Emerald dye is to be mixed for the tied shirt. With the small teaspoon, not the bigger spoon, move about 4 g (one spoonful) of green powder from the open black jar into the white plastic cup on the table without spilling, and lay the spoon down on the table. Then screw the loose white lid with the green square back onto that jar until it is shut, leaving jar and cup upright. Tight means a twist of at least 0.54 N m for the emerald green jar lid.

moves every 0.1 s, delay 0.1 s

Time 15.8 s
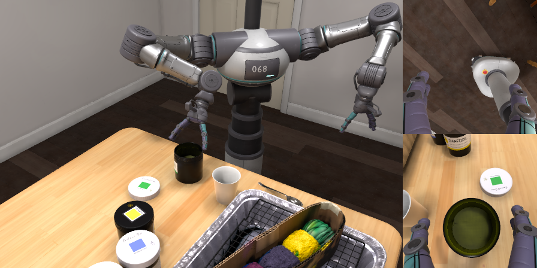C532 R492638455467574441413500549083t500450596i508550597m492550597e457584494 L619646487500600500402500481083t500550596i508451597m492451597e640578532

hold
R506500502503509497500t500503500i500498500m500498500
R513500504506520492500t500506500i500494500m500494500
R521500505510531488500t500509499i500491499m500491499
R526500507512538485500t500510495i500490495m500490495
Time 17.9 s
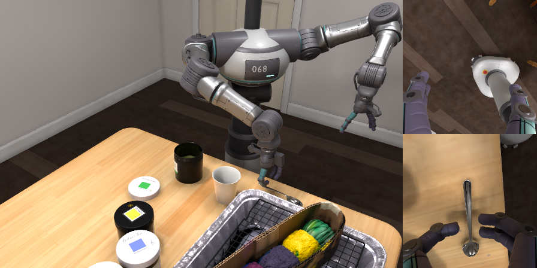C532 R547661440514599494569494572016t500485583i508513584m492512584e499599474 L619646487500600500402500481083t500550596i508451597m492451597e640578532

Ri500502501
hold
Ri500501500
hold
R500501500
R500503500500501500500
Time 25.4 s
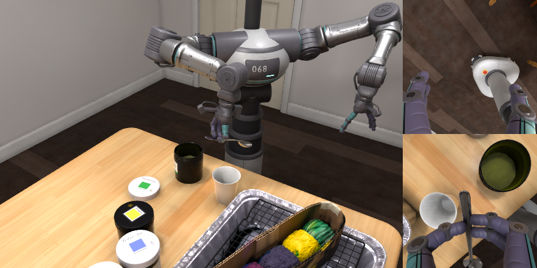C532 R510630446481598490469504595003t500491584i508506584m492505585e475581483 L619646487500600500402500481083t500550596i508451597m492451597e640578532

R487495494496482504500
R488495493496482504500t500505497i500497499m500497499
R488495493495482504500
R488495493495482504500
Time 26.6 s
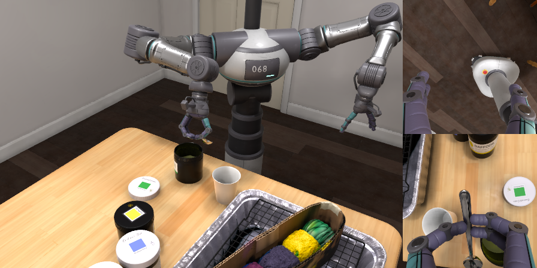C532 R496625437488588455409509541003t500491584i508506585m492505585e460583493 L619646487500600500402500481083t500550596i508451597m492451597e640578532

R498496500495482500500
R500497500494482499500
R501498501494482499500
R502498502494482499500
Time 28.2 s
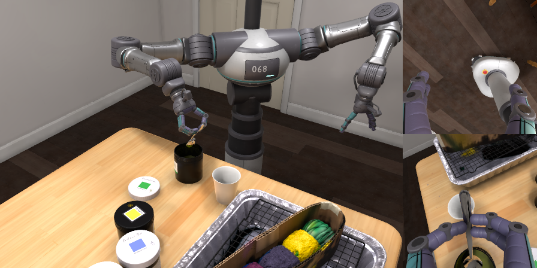C532 R499620439548569446419512443003t500491584i508506585m492505585e446594507 L619646487500600500402500481083t500550596i508451597m492451597e640578532

hold
hold
R498507504496502499500
R496514507491503498500
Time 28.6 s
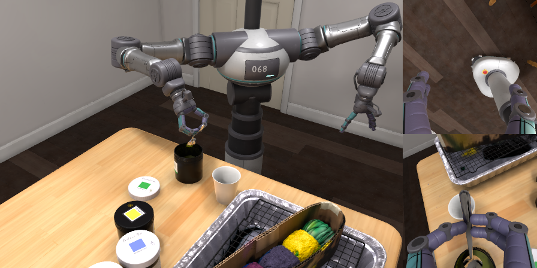C532 R499621438548568445419512443003t500491584i508506585m492505585e446594506 L619646487500600500402500481083t500550596i508451597m492451597e640578532

R496517509489503498500
R497517509489504498500
R497518508491503498500
R497518508492502498500
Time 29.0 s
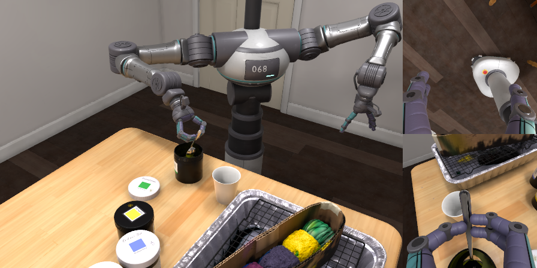C532 R498628442547557433416506446003t500491584i508506585m492505585e442600513 L619646487500600500402500481083t500550596i508451597m492451597e640578532

R498518506
R499518504
R498519503502500501500
R498518503504500502500
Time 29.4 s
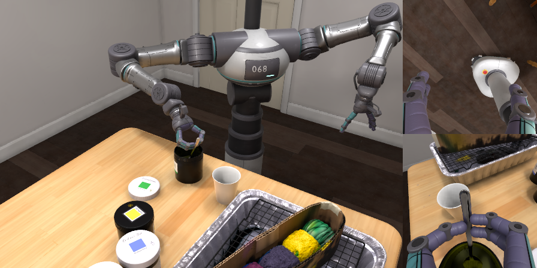C532 R497636444547553429415504447003t500491584i508506585m492505585e441604516 L619646487500600500402500481083t500550596i508451597m492451597e640578532

R498513503507501503500
R499509502510501505500
R500506501512500506500t500505496i500496497m500498499
R500503500513500506500
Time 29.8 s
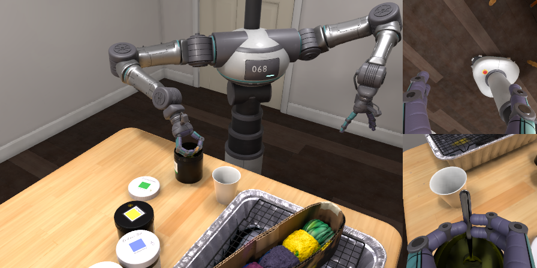C532 R496642445543564436415505448003t500491584i508506585m492505585e442603514 L619646487500600500402500481083t500550596i508451597m492451597e640578532

R500500498513500506500
R502498496513500506500
R503496494512500506500
R504494493512500506500e511491481
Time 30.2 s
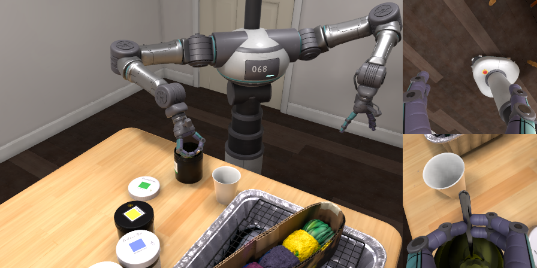C532 R496642444537578450414508449003t500491584i508506585m492505585e444599508 L619646487500600500402500481083t500550596i508451597m492451597e640578532

R504492492513500506500e513490480
R504490492512500506500e515488480
R503485493508500504500e511487488
R502481496
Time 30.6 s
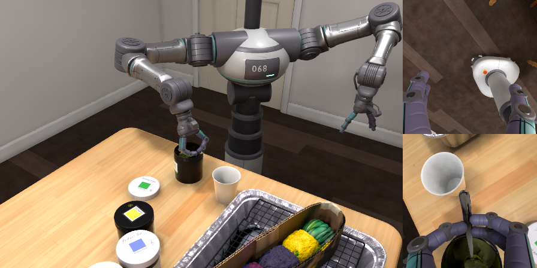C532 R498639441530589465413509451003t500492584i508506585m492505585e450594500 L619647487500600500402500481083t500550596i508451597m492451597e640578532

R502479498
R501480498
R501482498
R501484499499500500500
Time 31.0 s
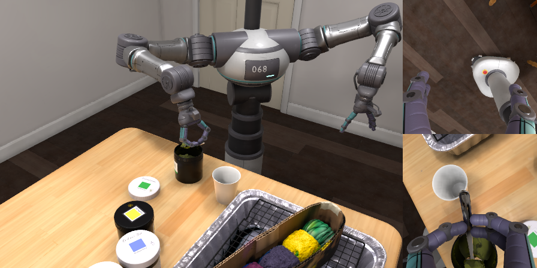C532 R499630440529589466413510451003t500492584i508506585m492505585e452590498 L619646487500600500402500481083t500550596i508451597m492451597e640578532

R500490499
hold
hold
hold
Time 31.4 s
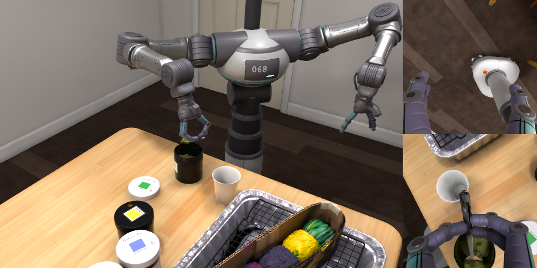C532 R499627440529589465413509451003t500492584i508506585m492505585e452589498 L619646487500600500402500481083t500550596i508451597m492451597e640578532

hold
R507501494503498501500
R515503486506496503500
R522505480509495504500
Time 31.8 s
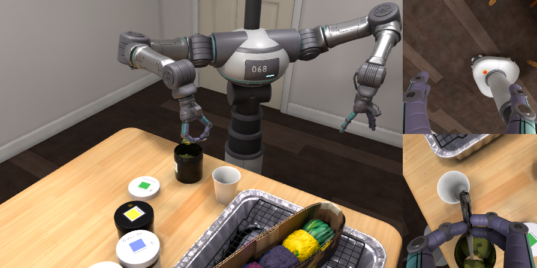C532 R501627438529590469414510450003t500492584i508506585m492505585e454588497 L619646487500600500402500481083t500550596i508451597m492451597e640578532

R526506477509494505500
R529505476507494504500
R530503476504494502500
R529502477501494502500
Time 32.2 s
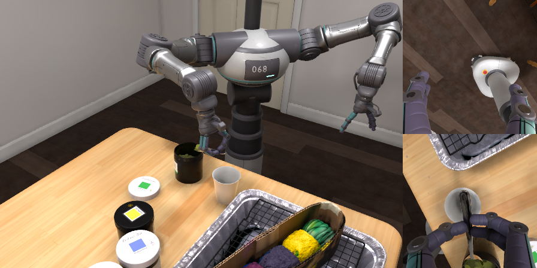C532 R512630428525595482418511443003t500492584i508506585m492505585e469586484 L619646487500600500402500482083t500550596i508451597m492451597e640578532

R529501478499494503500
R528501478497496504500
R525502480495497504500
R519501485494498502500
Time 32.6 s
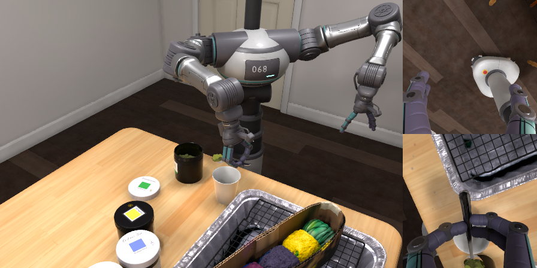C532 R525631418522596482423506437003t500492584i508506585m492505585e488589477 L619647487500600500402500481083t500550596i508451597m492451597e640578532

R512500491493498498500
R504498498492497493500
R498497503492496488500
R494496506492496486500
